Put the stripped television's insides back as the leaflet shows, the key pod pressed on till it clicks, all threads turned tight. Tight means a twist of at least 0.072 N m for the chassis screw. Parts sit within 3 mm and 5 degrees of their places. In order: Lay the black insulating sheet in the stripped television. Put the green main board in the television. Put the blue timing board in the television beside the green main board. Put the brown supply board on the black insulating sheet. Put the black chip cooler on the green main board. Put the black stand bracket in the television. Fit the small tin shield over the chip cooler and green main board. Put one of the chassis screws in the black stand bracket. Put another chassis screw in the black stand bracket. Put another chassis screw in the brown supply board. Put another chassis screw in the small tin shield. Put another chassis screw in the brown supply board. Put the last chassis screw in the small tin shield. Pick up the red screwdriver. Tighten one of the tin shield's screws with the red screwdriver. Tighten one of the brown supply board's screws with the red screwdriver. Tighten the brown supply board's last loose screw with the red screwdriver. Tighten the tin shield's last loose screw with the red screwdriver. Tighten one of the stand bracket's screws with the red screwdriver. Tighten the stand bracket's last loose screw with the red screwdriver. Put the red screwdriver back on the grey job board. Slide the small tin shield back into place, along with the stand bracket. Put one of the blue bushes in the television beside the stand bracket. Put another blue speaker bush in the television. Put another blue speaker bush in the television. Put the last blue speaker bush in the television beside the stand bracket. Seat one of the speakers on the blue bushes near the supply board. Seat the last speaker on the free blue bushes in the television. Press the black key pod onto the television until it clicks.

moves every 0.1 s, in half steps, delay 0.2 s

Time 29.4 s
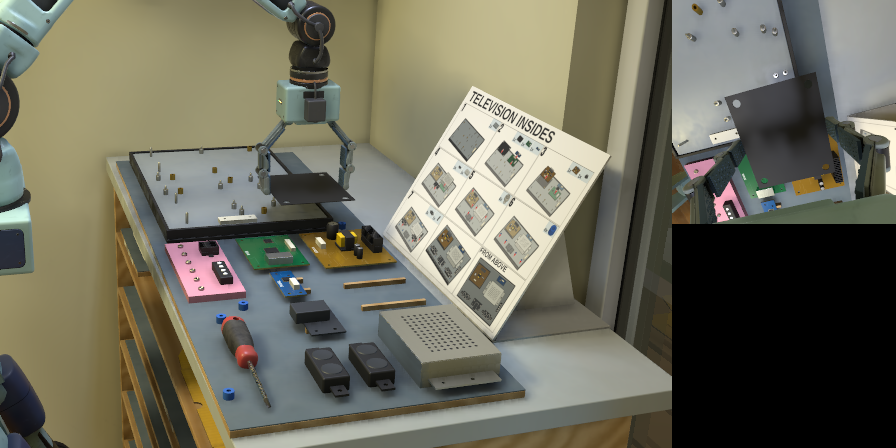C521 R491643670500600500595500532127e422528638

R453500600e471516544
R453500598
R451500600
R453500598
R453500600
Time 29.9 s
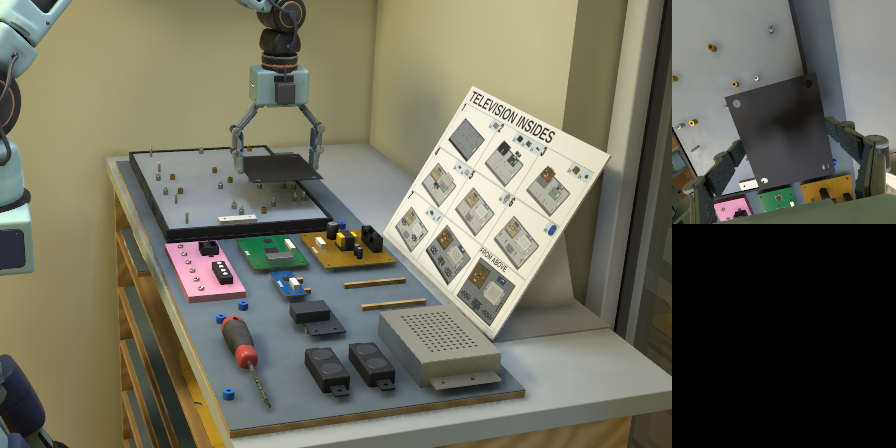C521 R478643697500600500595500532127e415533650

R453500600
R453500598
R453502600
R453506600e479556550
R455510595e481562547
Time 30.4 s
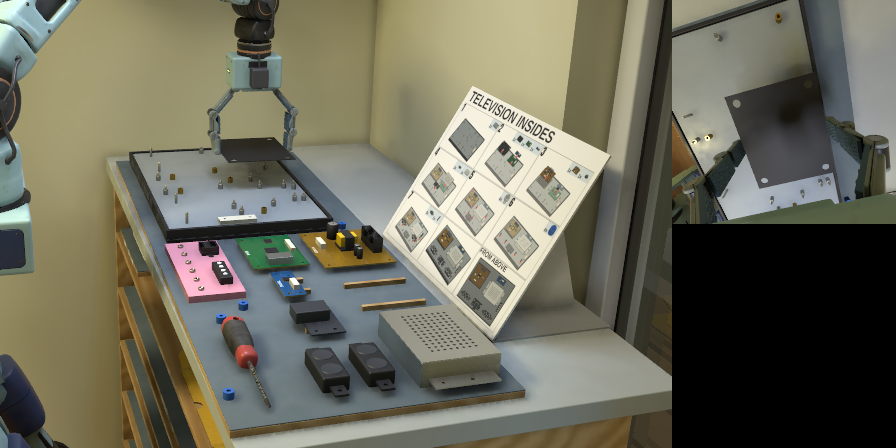C521 R464643725500600500595500532127e411544662

R461522577502500498500e493558539
R474534554
R488532529
R497524510
R500514500
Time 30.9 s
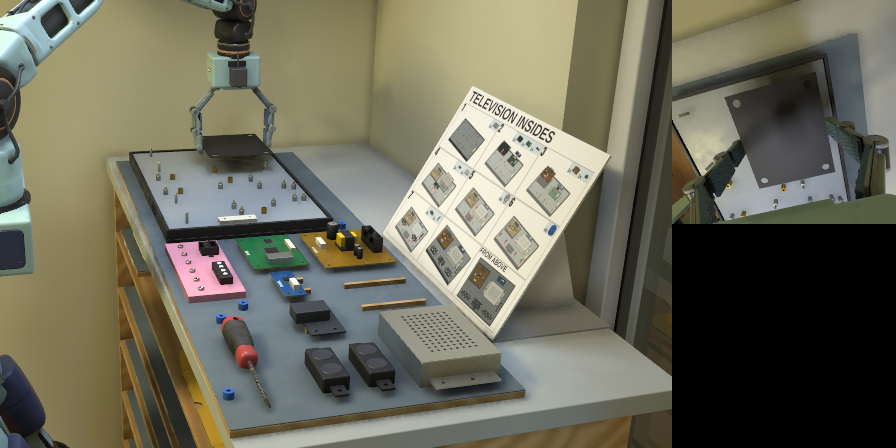C521 R455649743501600500595499532127e409559671

hold
R500500500
hold
hold
hold
hold
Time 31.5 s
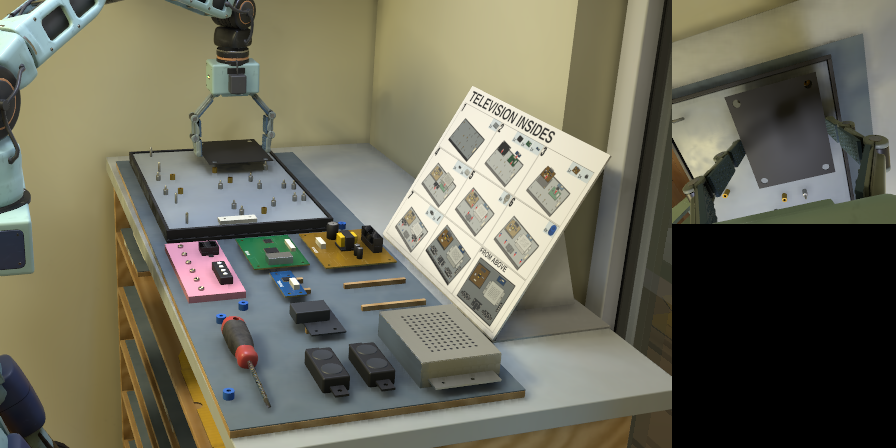C521 R455651743501600501595499532127e409559671

hold
R500508504
R500516506500500502500
R500514504
hold
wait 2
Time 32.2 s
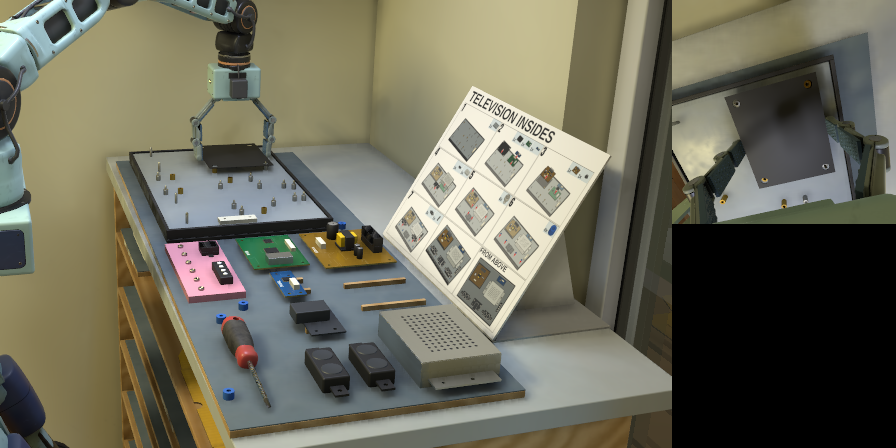C521 R455654744500600501595500532127e410562672

hold
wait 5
R500504500
R500508500
R500510500
R500510500
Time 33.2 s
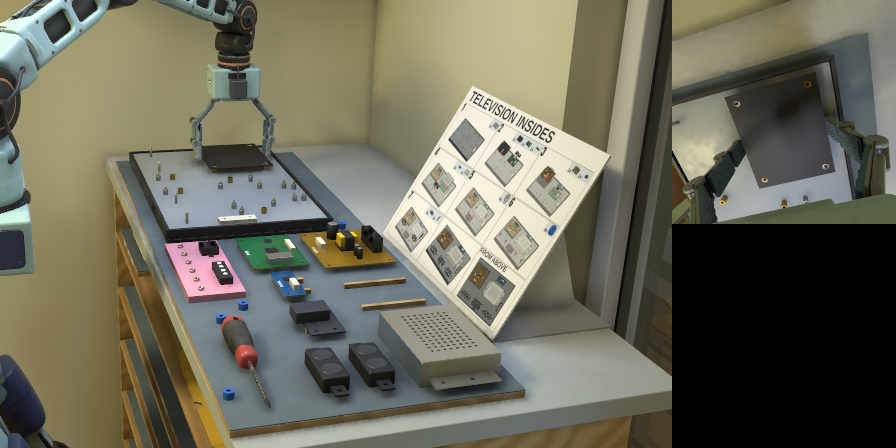C521 R455655744500600501595500532127e410562672

R500510500
R500506500
R500500500
hold
hold
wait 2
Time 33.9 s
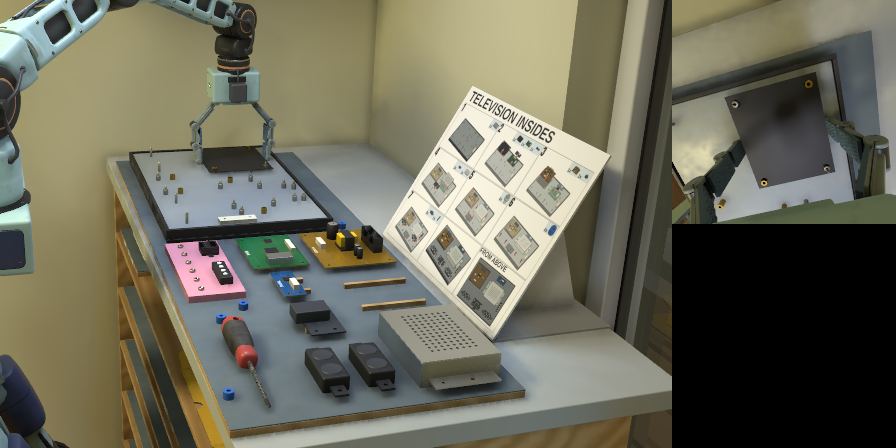C521 R455656744500600501595500532127e410562672

hold
R500500500500500500510
hold
hold
hold
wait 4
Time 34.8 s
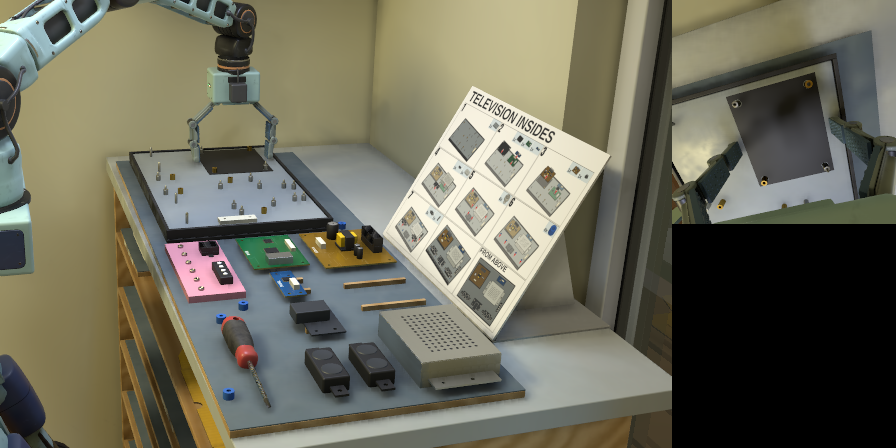C521 R455656744500600501595500532137e410562672

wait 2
R500490500
R500478498
R502460496
R503448486498500500493
R509448459
R515458433500500500485
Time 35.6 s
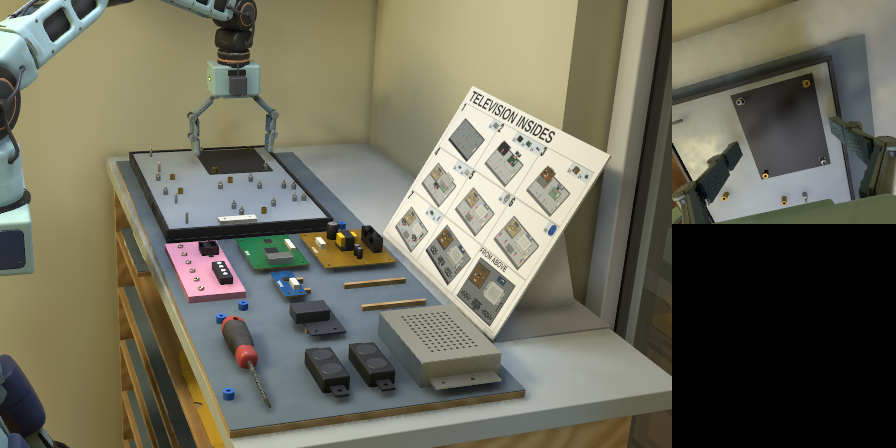C521 R456649743500600501595500532137e409557670

R522472412
R523486402500500500489
R525496398
R525498396498500500488e497448456
R525500396
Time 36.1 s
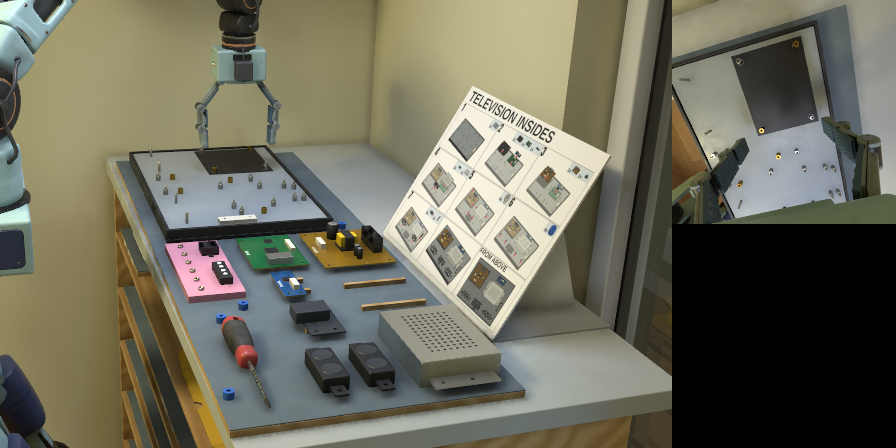C521 R461641722501600501595499532112e408537657

R523500398498500500488
R525500398
R525500398498500500488
R525500396
R525498398498500500488e505476460
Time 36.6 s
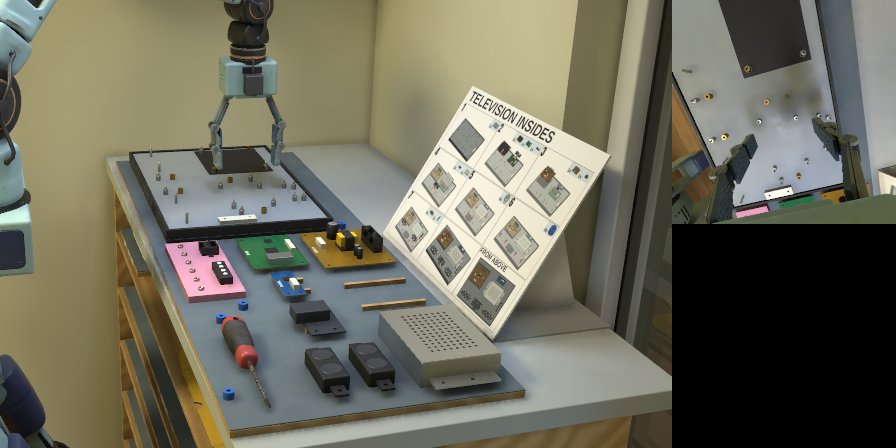C521 R468641694501600501595499532093e409525644

R525498398e505478464
R523500398498502500488e509480461
R525500398e511482459
R525500398498500500488e511486461
R525500400e511488463
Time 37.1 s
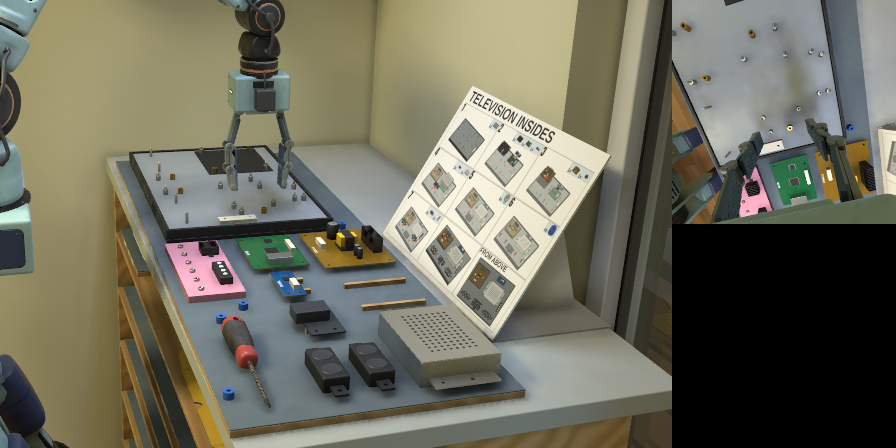C521 R475641665501600500595499531068e411518632

R525500398500500500486e513490463
R525500398
R525502400
R522512408498500500500
R518522420
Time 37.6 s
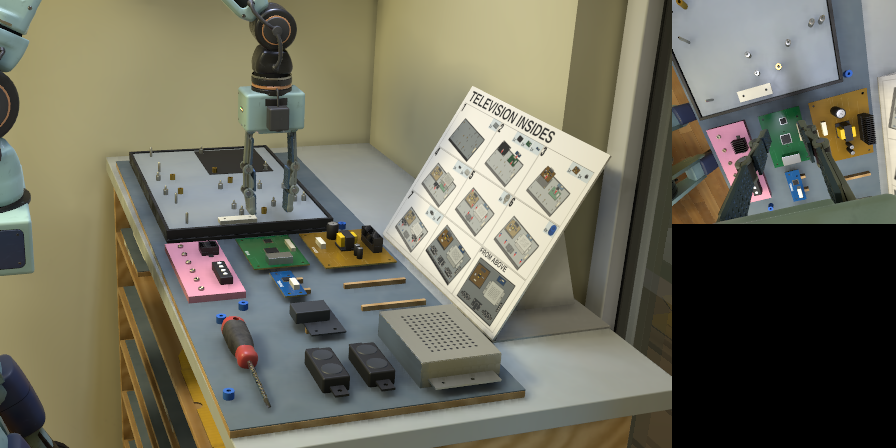C521 R482641637501600501595499532048e415516621

R514528445
R506528473
R501518492
R500508498
R500502500
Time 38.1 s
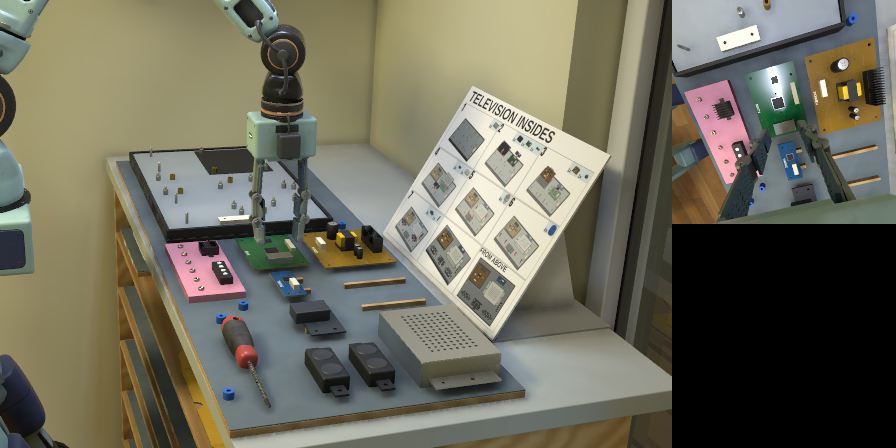C521 R485647621501600500595499532048e421518618

hold
hold
hold
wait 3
R500512500
R502524500
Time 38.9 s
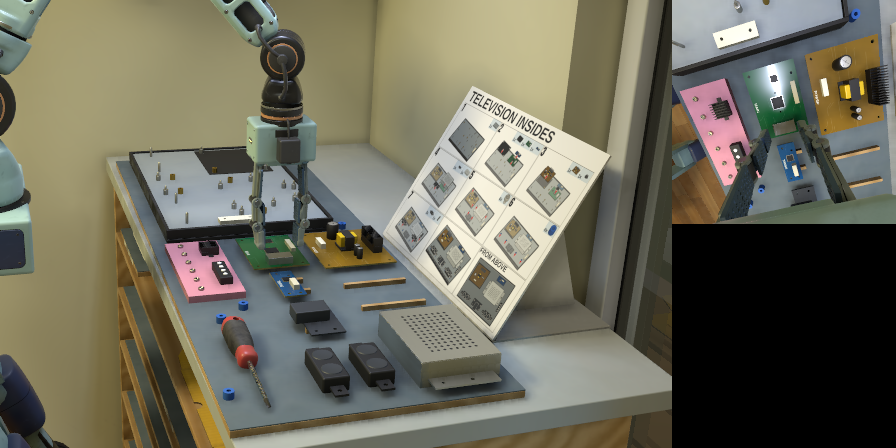C521 R485648621501600500595499532048e421518618

R502526500500500502500
R500520500
R500512500
hold
hold
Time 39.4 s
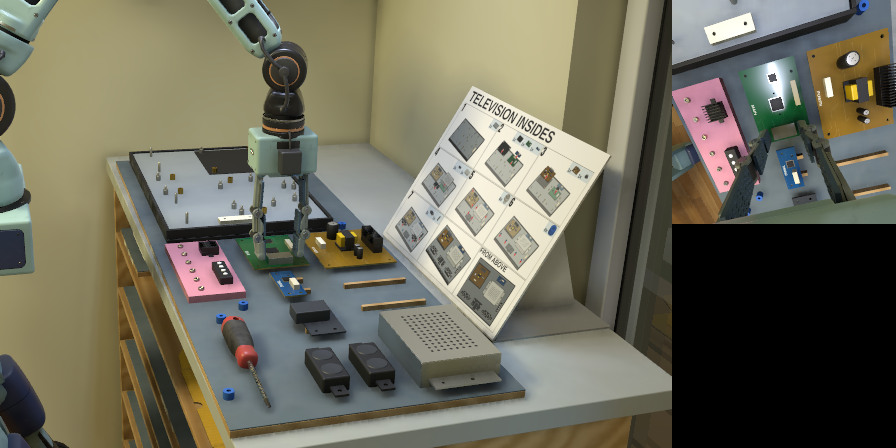C521 R486653621500600500595500532048e425520619

R500500500500500500485
hold
hold
hold
hold
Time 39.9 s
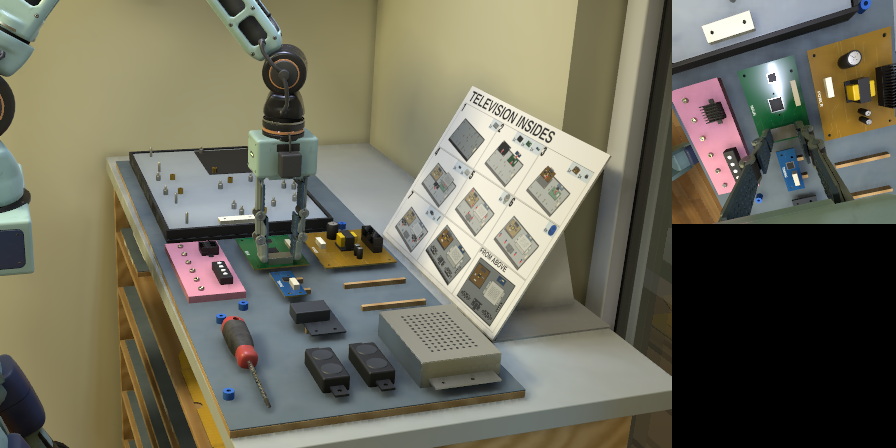C521 R486653621500600500595500532040e425520619

hold
R500500500500500500492
hold
hold
hold
hold
